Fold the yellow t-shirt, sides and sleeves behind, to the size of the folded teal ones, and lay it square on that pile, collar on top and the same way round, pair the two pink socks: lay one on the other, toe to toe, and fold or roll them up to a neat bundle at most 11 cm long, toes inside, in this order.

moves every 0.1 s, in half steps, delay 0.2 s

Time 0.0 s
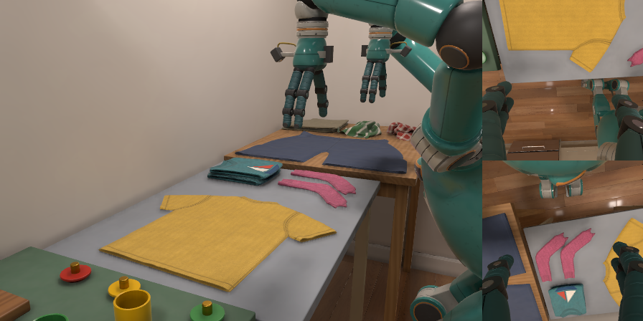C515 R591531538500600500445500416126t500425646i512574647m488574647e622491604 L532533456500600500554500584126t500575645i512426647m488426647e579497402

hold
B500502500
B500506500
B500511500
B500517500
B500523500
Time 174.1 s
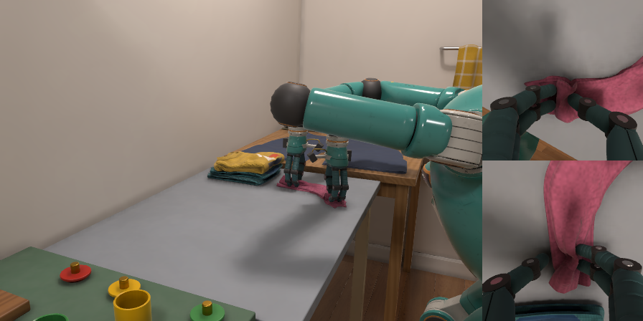C515 R541601564500600500452500412034t500473645i512525646m488525647e607537602 L565602529500600500485500599015t500515643i512484645m488484645e525529467

L501504493t500502501
L500502496m500498501
Lt500501501i500498501
Lm500498501
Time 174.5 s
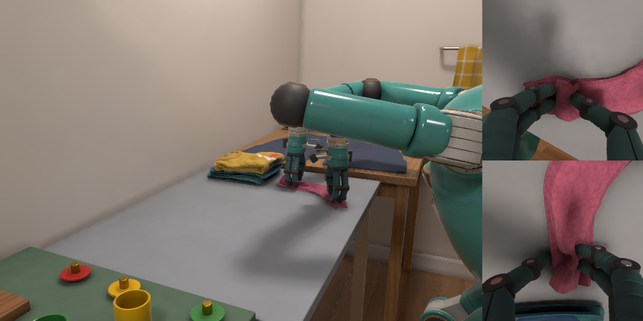C515 R541601564500600500452500412034t500473645i512525647m488525647e607537602 L565602528499600501486499599019t500518644i512483645m488483645e524529467

Ri500501500
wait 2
R501498502 L501500497t500501501m500498501
R501492502 L501496497t500504501i500496501m500495501
R498482501503498501500 L501494497t500506501i500493501m500493501
R500474500 L499490498t500507500i500493500m500493500
R500470500500500500500 L499488498i500495500m500495500
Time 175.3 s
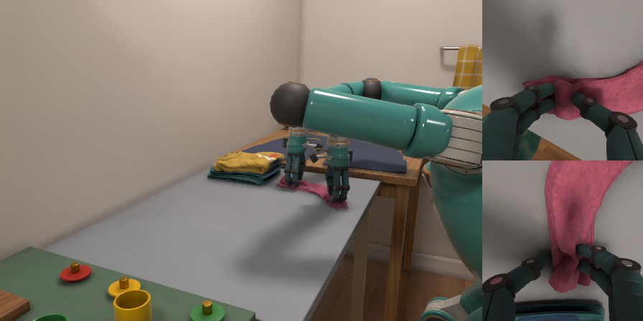C515 R541601565500600500452500412035t500473645i512525647m488525647e607537602 L565602527500600500485500599023t500520646i512481646m488481646e524529466

R502470504 L500488500
R502468504 L502490499499500498500
R503470505 L500492500
R506470513 L500496500
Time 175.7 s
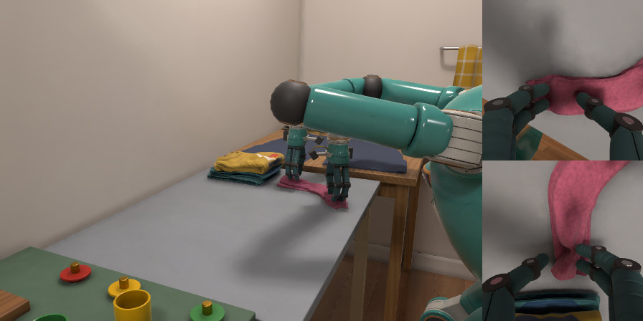C515 R542595565500600501453500412034t500473645i512525647m488525647e607534602 L565599527499600500486500599036t500527646i512474647m488474646e524528466

R511470522
R516470532
R520470541
R525470555
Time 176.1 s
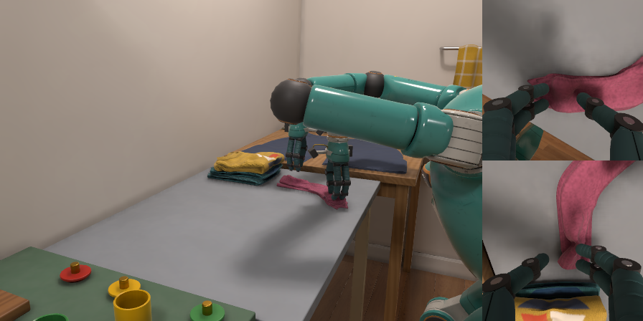C515 R543588568500600500453500412034t500473645i512525647m488525647e609531604 L565598527500600500485500599036t500527646i512474647m488474646e524527465

R528470562e545482532
R533472571e547484533
R535472576e552486533
R536472578
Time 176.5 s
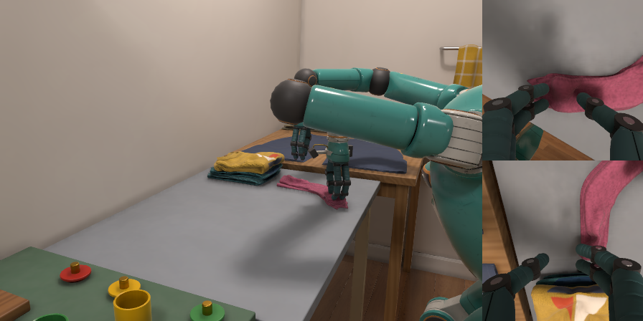C515 R548582579500600500453500412034t500473645i512525647m488525647e617528610 L565598527500600500486500599036t500527646i512474647m488474646e524528465

R535476576
R527482560
R518488540
R510494520
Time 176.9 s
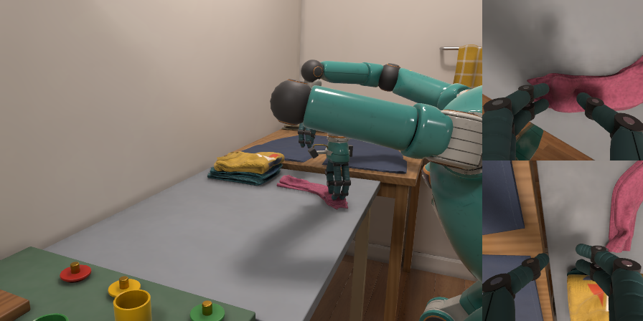C515 R556576595500600500453500412034t500473645i512525647m488525647e628525616 L565598527500600500485500599036t500527646i512474647m488474646e524528465

R504498507
hold
hold
hold
